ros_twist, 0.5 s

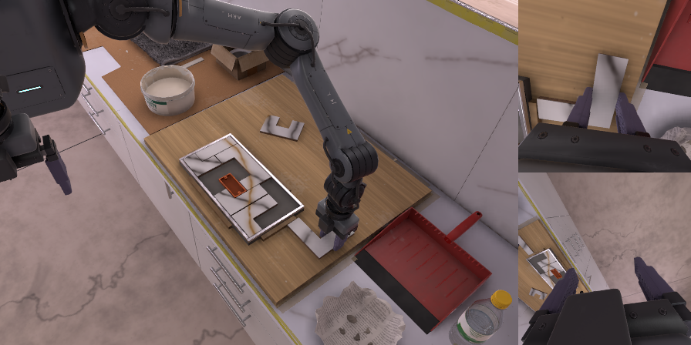R 318 34 485, 0 0 -100, 0 -100 0, 94. L 334 594 36, -1 0 -100, 97 23 0, 39. Base. Camera 805 187 975, -60 26 -76, 40 92 0

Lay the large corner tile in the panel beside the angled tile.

right_twist: {linear: {x: 0.000, y: 0.000, z: 0.000}, angular: {x: 0.00, y: 0.00, z: 0.00}}
right_gripper: {position: 0.094}
left_twist: {linear: {x: -0.042, y: -0.015, z: 0.099}, angular: {x: 0.01, y: 0.00, z: 0.37}}
left_gripper: {position: 0.029}
cmd_vel: {linear: {x: 0.000, y: 0.000}, angular: {z: 0.000}}
